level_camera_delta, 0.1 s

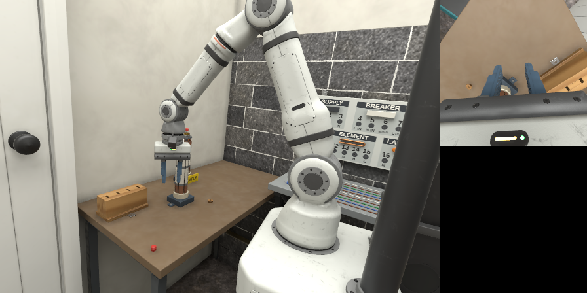R -137 289 721, 0 100 0, -96 0 -27, 36. Base. Camera 450, 2 23 97, 100 -9 0

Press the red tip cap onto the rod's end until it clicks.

R498534457499500500500 B500500500
